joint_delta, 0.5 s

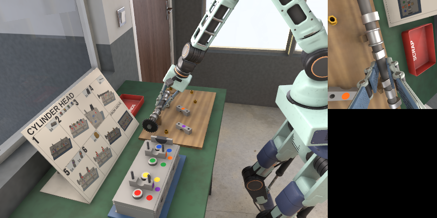R joints 16 32 -1 119 65 0 25, 565 -169 76, 47 -15 -87, 83 -25 49, 20. Torso joints 396. Base. Camera 532 778 688, 2 -83 -56, -100 1 -6

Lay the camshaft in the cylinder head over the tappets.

R190409131476299697762491 B500500500
